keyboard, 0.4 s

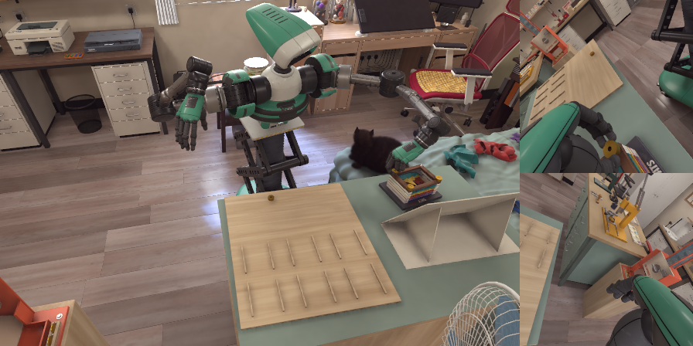R -204 616 882, 0 100 0, -27 0 -96, 96, tips 15 -12 123, 21 106 124, 4 106 125, -13 107 122, -28 104 102. L 527 822 951, 2 100 -1, 98 -1 20, 16, tips 16 -30 124, 24 -62 126, 6 -61 125, -10 -43 56, -22 -41 51. Base. Camera 925, 0 66 75, 100 0 0

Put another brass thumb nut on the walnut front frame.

L> a1 w1 e41 x15
